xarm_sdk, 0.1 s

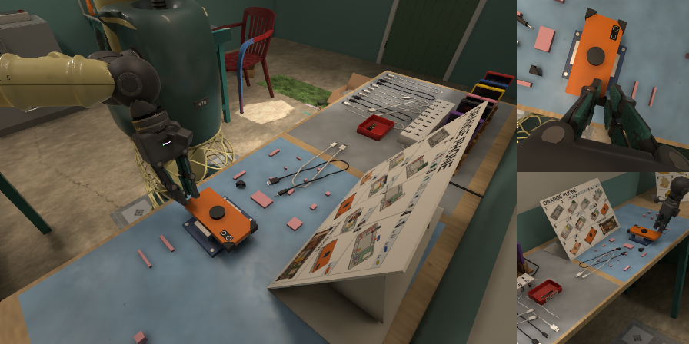R 559 -296 80, 34 0 -94, 0 -100 0, 17. Base. Camera 947 -449 480, -53 52 -67, 70 71 -1
arm.set_servo_cartesian([559.1, -296.3, 80.3, 179.9, -20.0, 0.2])
arm.set_gripper_position(128)
base.move(0.0, 0.0, 0.0)

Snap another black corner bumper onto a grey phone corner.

arm.set_servo_cartesian([559.4, -296.8, 78.3, 179.8, -20.0, 0.2])
arm.set_gripper_position(69)
base.move(-0.1, 0.0, 0.0)
